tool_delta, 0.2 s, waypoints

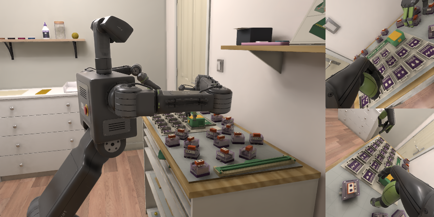R 145 368 1284, 1 100 0, -28 0 96, 68, tips 15 6 125, 24 89 126, 6 90 125, -10 40 66, -21 39 60. L -54 339 1528, 0 100 0, -99 0 -14, 0, tips 21 -44 81, 17 -48 125, 6 -44 74, -10 -40 66, -23 -39 60. Base. Camera 1339, 0 24 97, 100 1 0

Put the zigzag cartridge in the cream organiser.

R520450501500501497501t500499500i500500500m500500500r500500500l500500500 L500500500500500500500t500499500i500500500m500500500r500499500l500500500 B500500500
